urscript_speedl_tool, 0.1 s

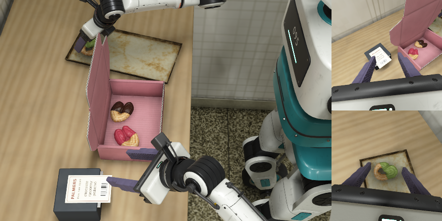R -257 1052 1004, -40 86 32, 62 0 78, 100. L -99 888 442, -66 64 39, 51 0 86, 70. Base. Camera 1094, 0 83 56, 100 0 0

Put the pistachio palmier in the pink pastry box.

speedl(in_tool([-0.028, -0.003, 0.065, 0.00, 0.00, 0.00]), a=5) # right
rq_move(57) # right
speedl(in_tool([0.000, 0.000, 0.000, 0.00, 0.00, 0.00]), a=5) # left
rq_move(115) # left
set_base([0.000, 0.000, 0.00])
